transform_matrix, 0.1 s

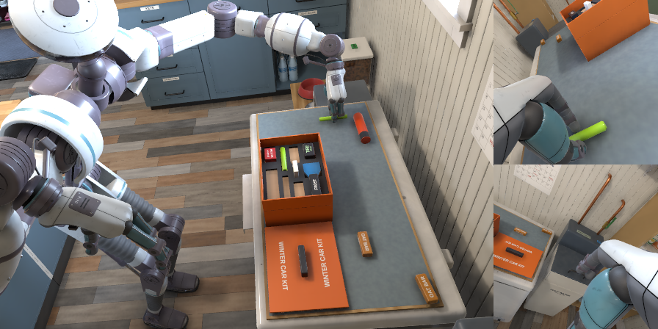R 426 -503 418, 0 -1 -100, 100 0 0, 119, tips 21 -14 152, 30 130 154, 6 130 155. L 764 398 30, 0 -2 -100, -28 96 -2, 6, tips 21 -39 153, 24 -77 155, 9 -54 93. Base. Camera 801 -865 1018, -22 69 -69, 97 19 -13
right matrix: -0.001 1.000 0.003 0.426 1.000 0.001 -0.007 -0.503 -0.007 0.003 -1.000 0.418; gripper: 0.119; thumb: 0.021 -0.014 0.152; index: 0.030 0.130 0.154; middle: 0.006 0.130 0.155
left matrix: -0.959 -0.285 0.002 0.764 -0.285 0.958 -0.020 0.398 0.004 -0.020 -1.000 0.030; gripper: 0.006; thumb: 0.021 -0.039 0.153; index: 0.024 -0.077 0.155; middle: 0.009 -0.054 0.093
base: 0.000 0.000 0.000

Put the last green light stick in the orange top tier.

left matrix: -0.959 -0.285 0.002 0.764 -0.285 0.958 -0.021 0.398 0.004 -0.021 -1.000 0.030; gripper: 0.001; thumb: 0.021 -0.043 0.153; index: 0.024 -0.073 0.155; middle: 0.009 -0.054 0.092
